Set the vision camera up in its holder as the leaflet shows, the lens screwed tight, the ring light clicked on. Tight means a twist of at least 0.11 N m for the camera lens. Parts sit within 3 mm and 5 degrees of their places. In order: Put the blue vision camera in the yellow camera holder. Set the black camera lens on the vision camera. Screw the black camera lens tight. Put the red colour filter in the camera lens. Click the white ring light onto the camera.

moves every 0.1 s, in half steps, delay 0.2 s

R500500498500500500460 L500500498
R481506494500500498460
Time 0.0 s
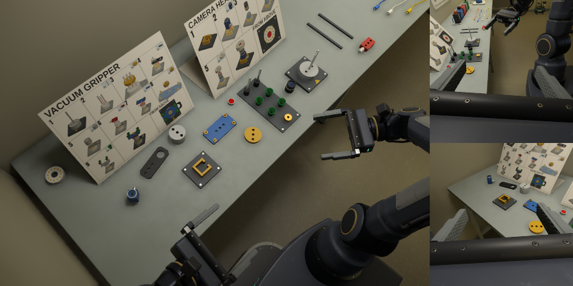C565 R583703351405530495495501600110e628630300 L523679284570527566566512426110e529633190

R449516489501500494460
R420526481501500492500
R403534476502500490460
R395536474500500490473
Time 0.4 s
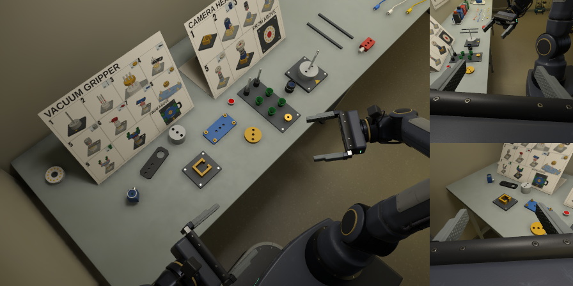C565 R576706349406532495495501600100e628630299 L523679284570527566566512426110e529633190

R393536476500502490500
R391538476500502490500
R391538474502502488500
R391538474502500488500
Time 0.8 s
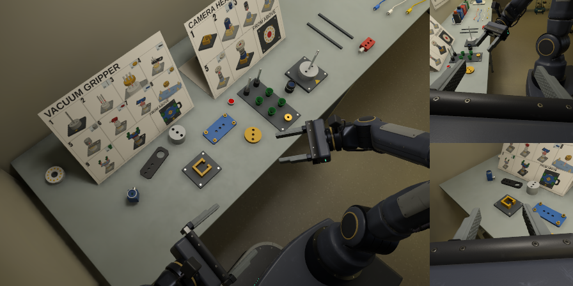C565 R555713345408539495495501600066e631630301 L523679284570527566566512426110e529633190

R395536474502500490500
R391536476500502490500
R393536476502502490500
R393536474502500490500
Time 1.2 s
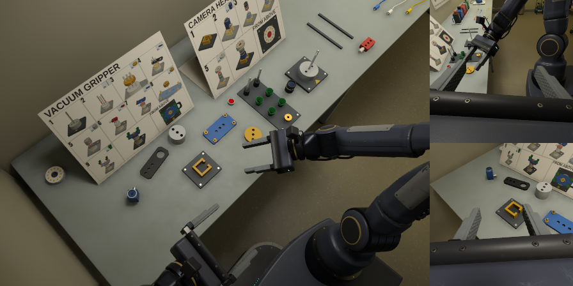C565 R532721339411546495495501600066e631634317 L523679284570527566566512426110e529633190

R391538472500500488500 L502498498
R391538472500500488500
R391538472502500488500
R393536474502502490500
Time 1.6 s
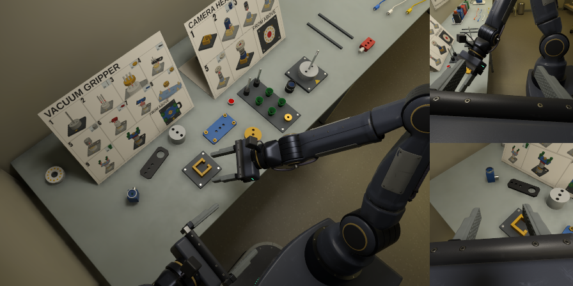C565 R510729334415552495495501600066e618641336 L523679284570527566566512426110e529633190

R393536476502502490500e368508467
R392536478502502490500e372514456
R392534478502500490500e381522452
R393534476502500490500
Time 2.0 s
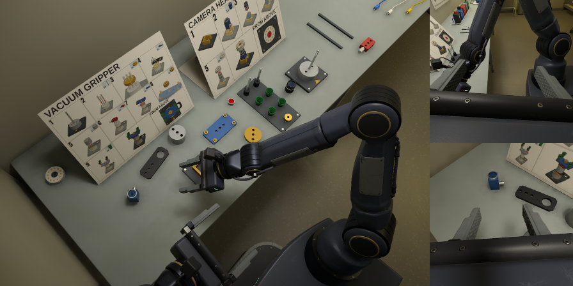C565 R488737329419559496495501600066e591644335 L523679284570527566566512426110e529633189

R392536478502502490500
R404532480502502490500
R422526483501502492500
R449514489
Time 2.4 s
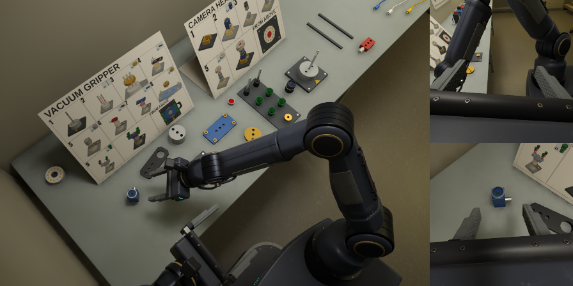C565 R466744324424565497496500600066e569650328 L523679284570527566566512426110e529634189

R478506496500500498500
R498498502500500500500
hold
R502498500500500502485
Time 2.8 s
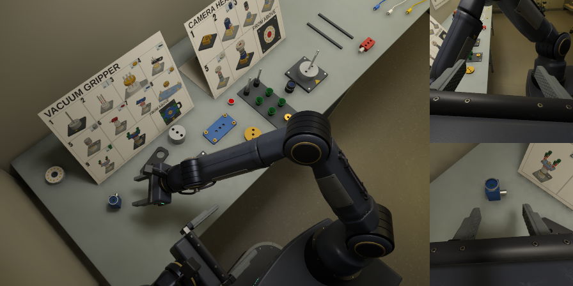C565 R457747322426567497496500600066e560657326 L523679283570527566566512426110e529634189

R491498494500500498500
R474494489501500492500
R454490483500498488500
R441490479501498486500
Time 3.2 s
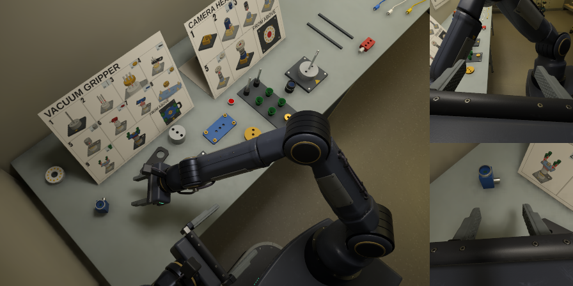C565 R455747322427568497496500600060e560657327 L523679284570527566566512426110e529634189

R444494482501498486500
R457502482500498488500
R475506491501500492500
hold
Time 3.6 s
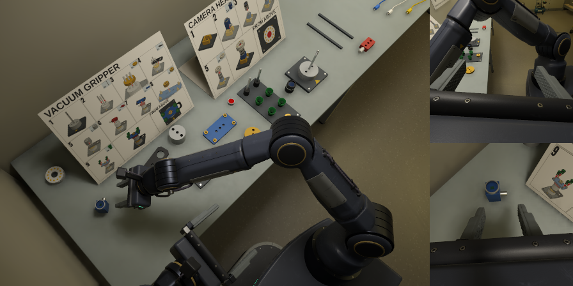C565 R444746318434575496494500600051e553665328 L523679284570527566566512426110e529634189

R500498498500500500500
hold
hold
hold
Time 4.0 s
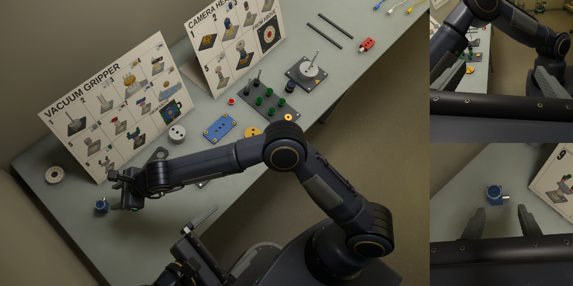C565 R442747317436577496495500600051e550668327 L523679283570527566566512426110e529634189

hold
hold
R504496501
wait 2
R504498499
hold
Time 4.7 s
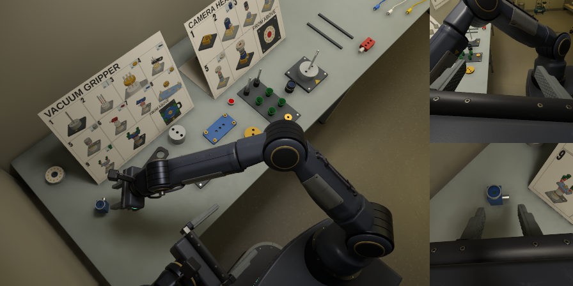C565 R442747317436577496494500600051e550668327 L523679284570527566566512426110e529634189

R498498498500500502500
R479498490500500512500
R465500481500500522500
R465502481499500526500
R474500487498500522500
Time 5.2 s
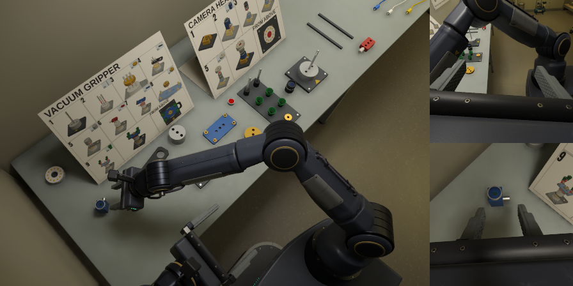C565 R440746316434575496494500600051e550669327 L523679284570527566566512426110e529634189

R487500494499500514500
hold
hold
hold
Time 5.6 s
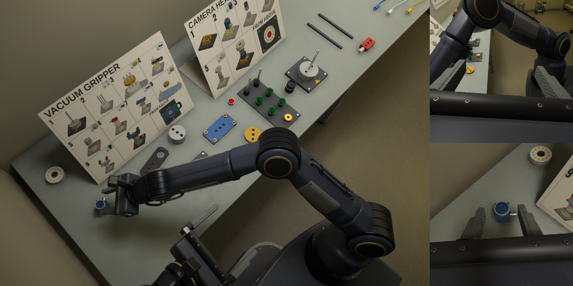C565 R434747313424564496494500600051e547670323 L523679284570527566566512426110e529634189

R496504499500500490500
R490514498500502478492
R488524500501502474500
R488528500502502478500
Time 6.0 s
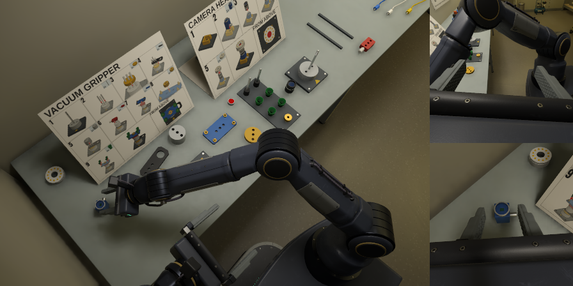C565 R434747313425565496494500600051e546671323 L523679283570527566566512426110e529634189

R488532500501502486500
R486536497
R492526501500500500500
hold
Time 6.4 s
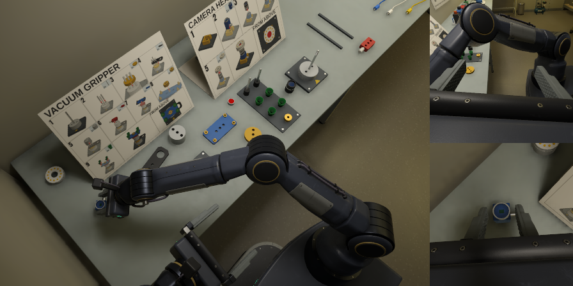C565 R431753313436577497496500600043e541680322 L523679283570527566566512426110e529634189

R502498500
R502498498500500500478
hold
hold
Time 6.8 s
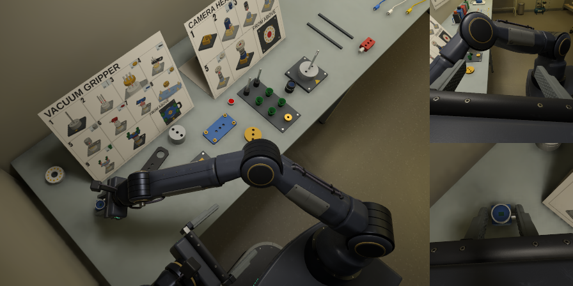C565 R429757313436577497496500600043e540683322 L523679283570527566566512426110e529634189

hold
hold
R504498501
hold
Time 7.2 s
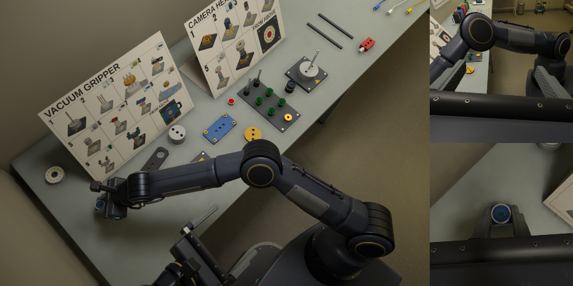C565 R429757313436577497496500600028e540683322 L523679283570527566566512426110e529634189

hold
R502498500500500500490
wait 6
R508472501
R517448505500502502500
R546444517500512502500
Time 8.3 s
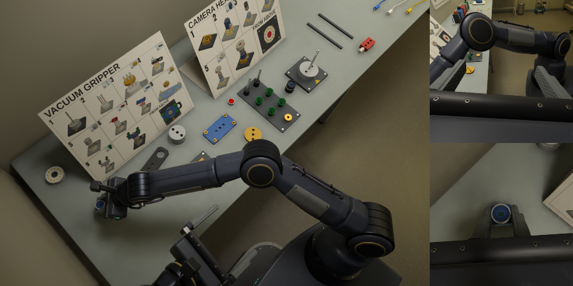C565 R429757313436577497496500600028e540683322 L523679283570527566566512426110e529634189

R576462528500522500500
R597474538500530500500
R604480542500532498500
R608484544500532498500e551412446
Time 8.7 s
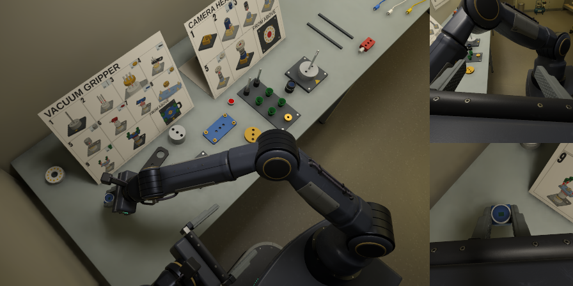C565 R440748317435576504506500600028e546670322 L523679283570527566566512426110e529634189

R606484542500530500500e548424438
R608484542500532500500
R608486540500532498500
R607486540500530498500
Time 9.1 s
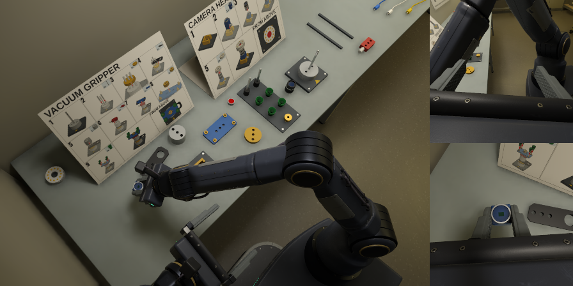C565 R461744326438576517527501596028e557652313 L523679283570527566566512426110e529633189

R607488540502530500500
R607492540502530500500
R608498540500530500500
R605508540500530498500
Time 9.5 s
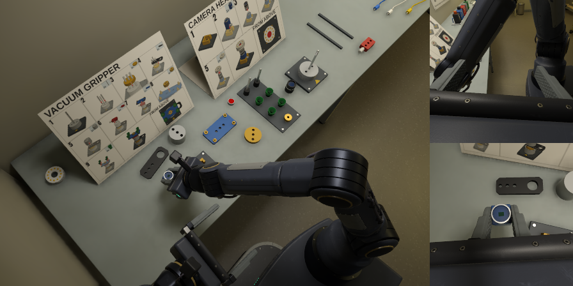C565 R483742334443576530547500588028e566642300 L523679284570527566566512426110e529633189

R601518539500532498500
R586522532502528498500
R567520525502520500500
R538512513502510500500
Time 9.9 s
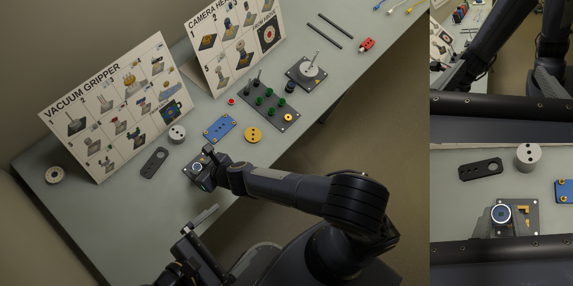C565 R503745342451577541565501576028e570639287 L523679284570527566566512426110e529633190

R515504505500504500500
hold
hold
R500498500
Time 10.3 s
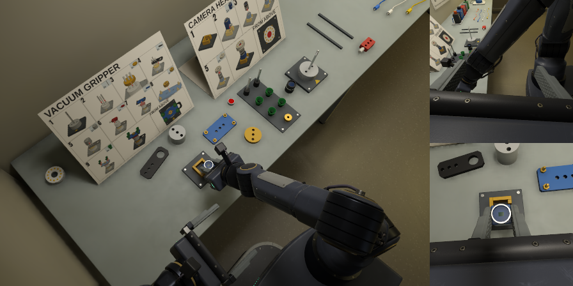C565 R509747345454577545570500571028e568641280 L523679284570527566566512426110e529633190

R498498502
R495500505
R493502507
R493502507
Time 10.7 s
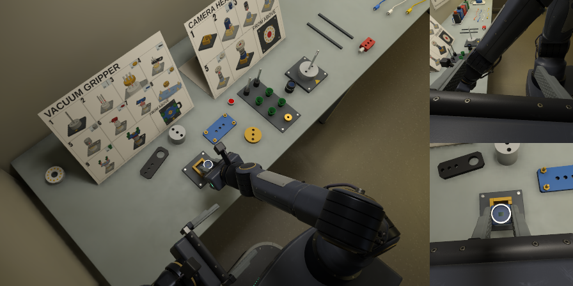C565 R509747345454577545570500571028e568641281 L523679284570527566566512426110e529633190

R495502507
R495502507
R493502507
R493502507
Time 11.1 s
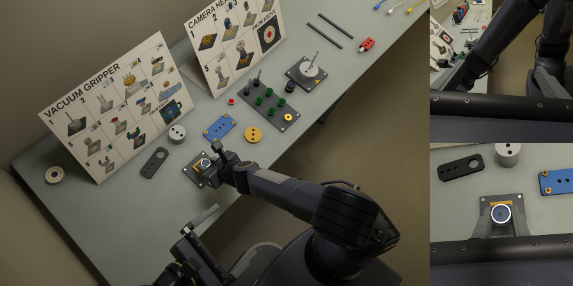C565 R507748346454577545570500571028e566642282 L523679284570527566566512426110e529633189

R495502507
R495502507
R497504506
R500506502
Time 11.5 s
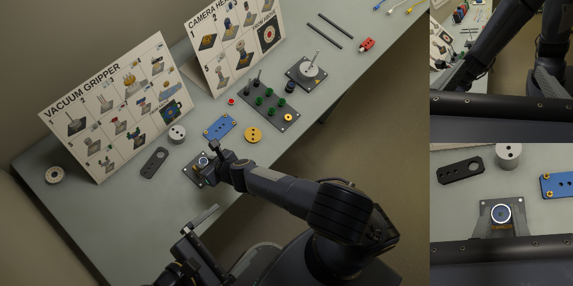C565 R505748348454577545570500571028e565643284 L523679284570527566566512426110e529633189

R502508498
R502508498
R502510500
R502510500
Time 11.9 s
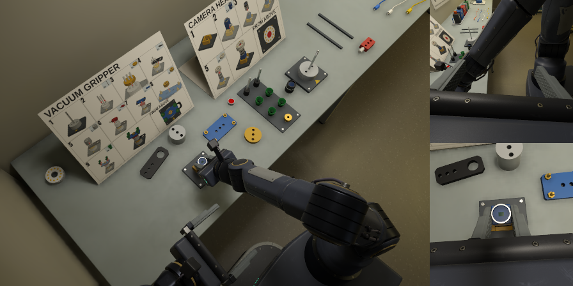C565 R505750348454577545570500572028e563644284 L523679284570527566566512426110e529633189

R502508500
R502508498
R502510498
R502510498
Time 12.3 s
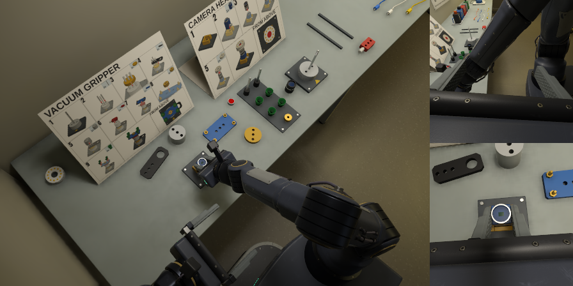C565 R505752348454577545570500571028e561646283 L523679284570527566566512426110e529633189

R502508500
R504508501
R504508501
R504510501
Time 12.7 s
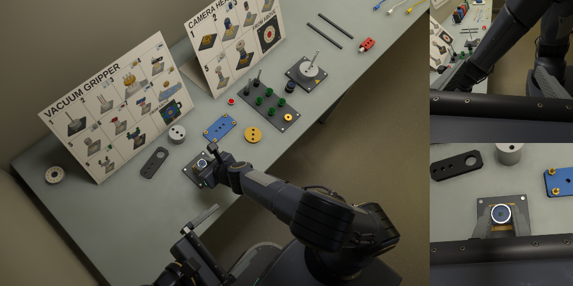C565 R505755348454577545570500572028e558648282 L523679284570527566566512426110e529633189

R502498500
hold
hold
hold
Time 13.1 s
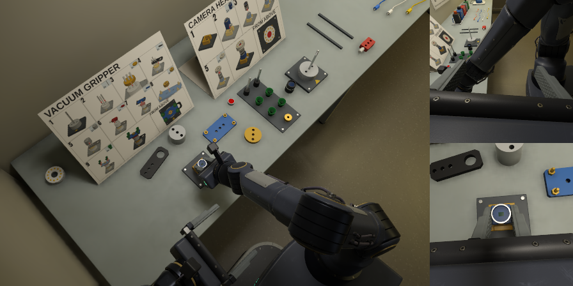C565 R505754348454577545570500572028e558648281 L523679283570527566566512426110e529633190

hold
hold
R504500499500500500514
hold
hold
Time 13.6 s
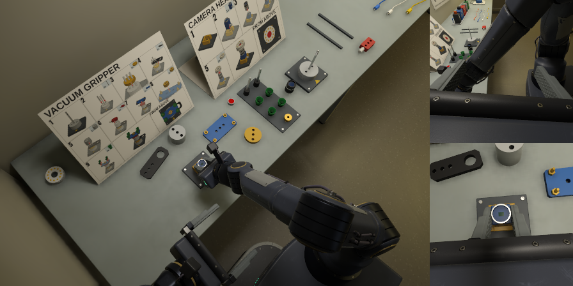C565 R505755348454577545570500571028e558648282 L523679284570527566566512426110e529633189

hold
hold
hold
hold
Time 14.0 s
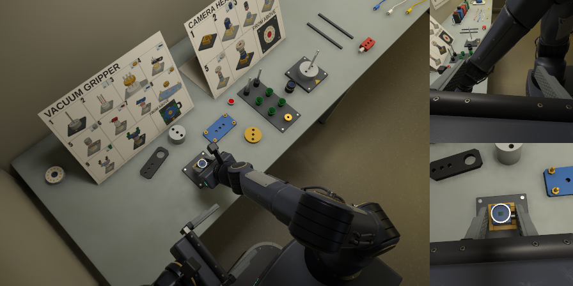C565 R505755348454577545570500571042e558648281 L523679284570527566566512426110e529633189

hold
R509480494
R515460486
R512444488
R504440499
R494448509
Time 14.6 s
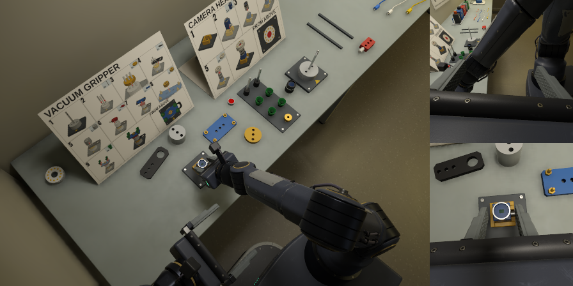C565 R506750347454577545570500572042e562645282 L523679283570527566566512426110e529633189

R490460512
R492478509
hold
R502496500
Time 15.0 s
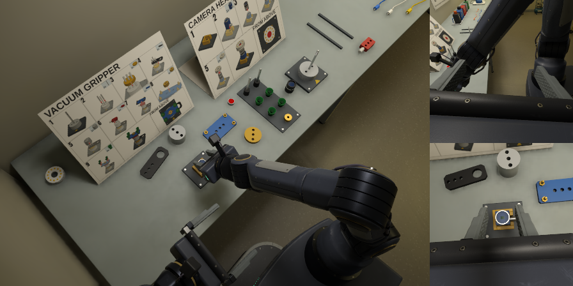C565 R505740348454577545570500572042e573637289 L523679284570527566566512426110e529633190

hold
B500499500
B503491497
B509477493
B514462489
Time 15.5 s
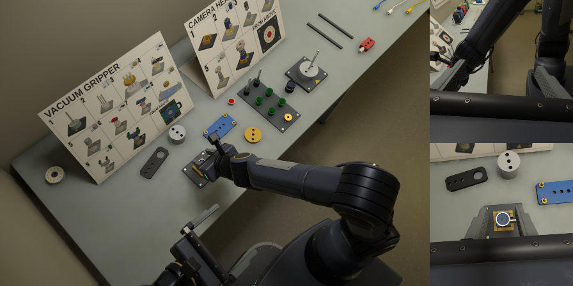C565 R505739348454577545570500572042e574637291 L523679284570527566566512426110e529633190

B518452486
B519448484
B518452485
B514463488
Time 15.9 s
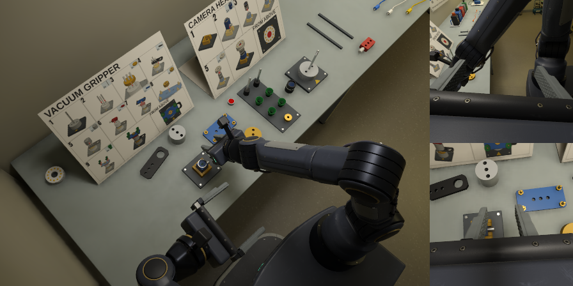C565 R513740364455577546572500569042e581637304 L530679299572527564564512424110e533633204

B508478493
hold
hold
hold
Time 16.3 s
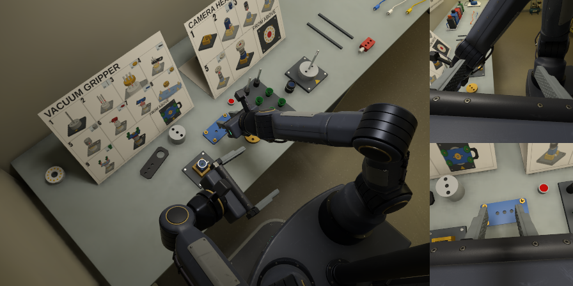C565 R523740383457577547574501567042e589637320 L538679317574527562561512422110e538633222

hold
hold
hold
hold
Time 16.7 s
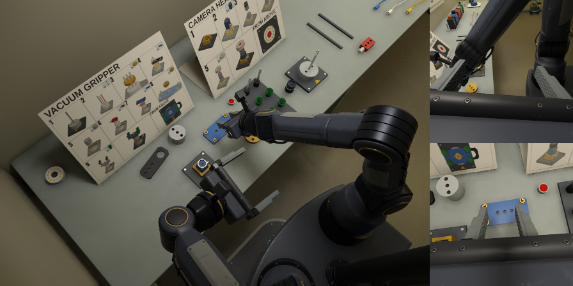C565 R523740382457577548574500567042e589637320 L537679316574527562561512422110e538633222

R513502506497490495520 L487510494495490503500
R526506515491480492500 L469522490491480506500
R536506525490474490500 L459528488488474510500
R542502528490472490500 L459530488488472510500
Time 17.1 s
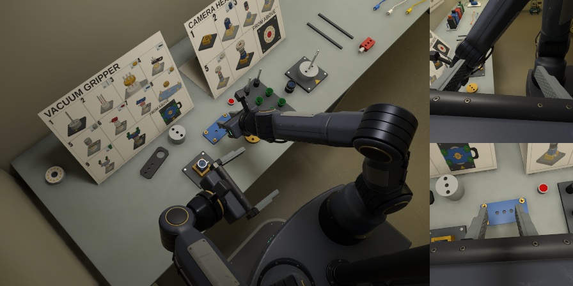C565 R523740382457577546573500569042e590636323 L537680316572528563563511423110e538634221

R545500531490470488500 L458530486486472508500
R552500536492472488500 L458530486486472508500
R556502541492472488500 L460528486486474508500
R559504541492470486500 L454530483484472507500
